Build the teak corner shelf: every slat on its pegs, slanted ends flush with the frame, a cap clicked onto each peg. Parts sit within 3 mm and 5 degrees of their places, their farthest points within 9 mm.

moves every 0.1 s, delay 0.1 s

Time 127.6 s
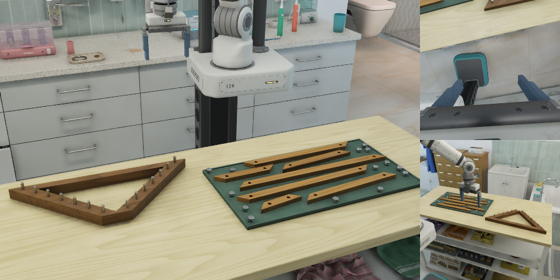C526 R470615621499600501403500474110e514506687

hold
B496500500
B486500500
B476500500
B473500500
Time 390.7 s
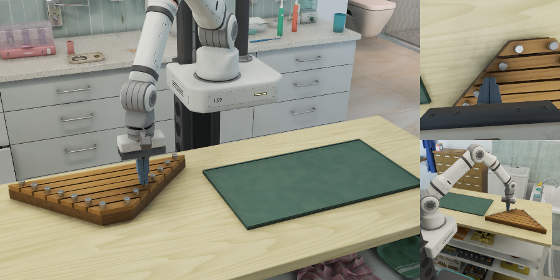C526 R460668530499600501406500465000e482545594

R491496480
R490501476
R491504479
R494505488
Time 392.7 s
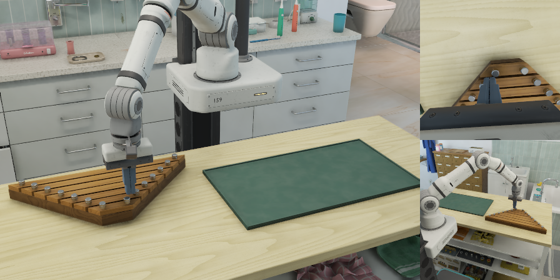C526 R453667514499600501406499465000e479556587

R498505496
R499506499
R500510500
R500515500
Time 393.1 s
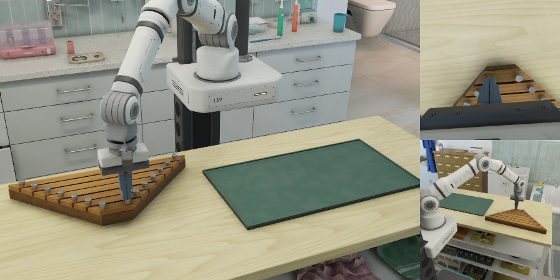C526 R451668511499600500406499465000e478560585

R500518500
R500519500
hold
hold
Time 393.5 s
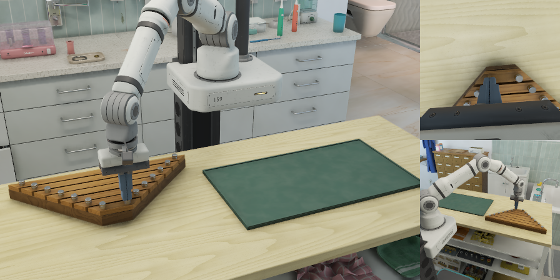C526 R451668511499600500406499465000e478561585

R499510500
R499502500
R499498500
R497495499
R484494495
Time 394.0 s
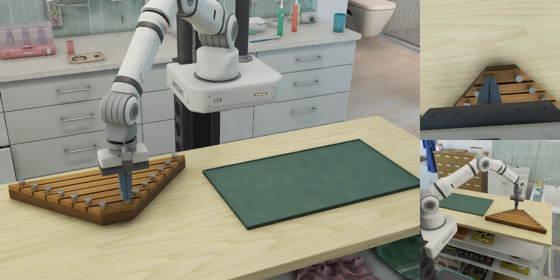C526 R451668511499600501406500465000e478560585

R470496489
R464502487
R470504488
R483504494
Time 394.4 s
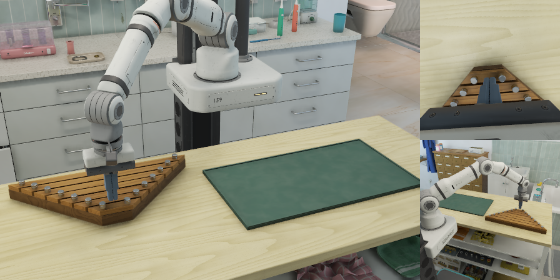C526 R442667507499600501406500465000e474566584

R493505497
R499507500
R500510500
R500515500
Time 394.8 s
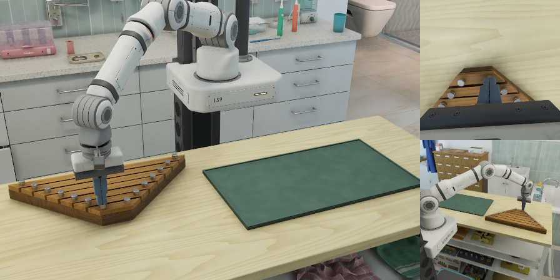C526 R437668506499600500406499465000e471571583

R500519500
R499519499
hold
hold
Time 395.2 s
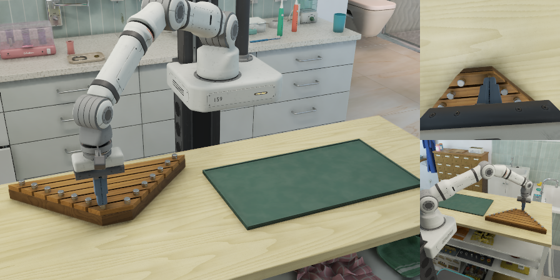C526 R437669506499600500406499465000e471571583

R500510499
R500502499
R500497499
R498495500
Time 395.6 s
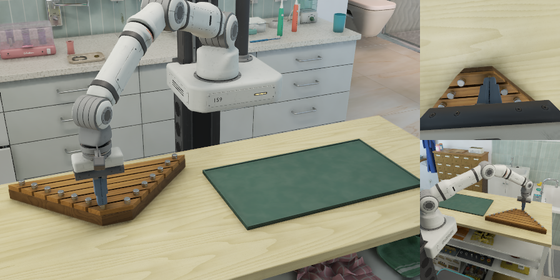C526 R437669506499600501406500465000e471571583

R489494505
R479496510
R475501511
R480504509
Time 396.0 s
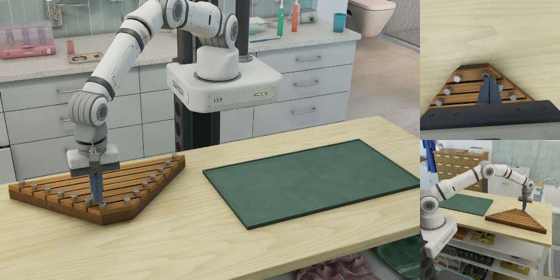C526 R433667508499600501406499465000e469569585

R489505506
R496505502
R499507500
R500510500
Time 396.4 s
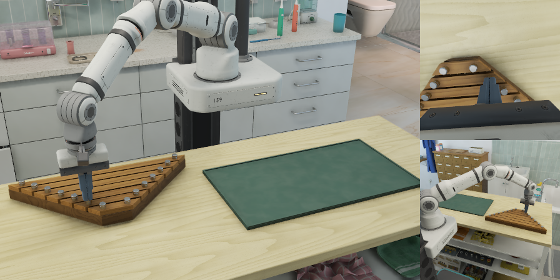C526 R428668510499600500406499465000e466570586

R500515500
R500519500
R500519500
hold
